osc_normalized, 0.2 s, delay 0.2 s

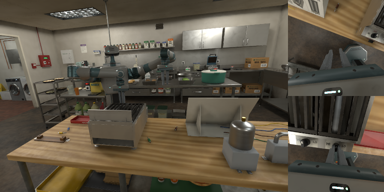R 496 5 164, 0 0 -100, -48 -88 0, 11. L 544 397 308, 0 0 -100, 0 -100 0, 29. Base. Camera 1675 -146 553, -92 28 -27, 30 95 -6

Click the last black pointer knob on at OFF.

[0.002, 0.001, 0.027, 0.000, 0.000, 0.000, 1.00, 0.002, 0.000, -0.001, 0.000, 0.000, 0.000, 0.55, 0.000, 0.000, 0.000]
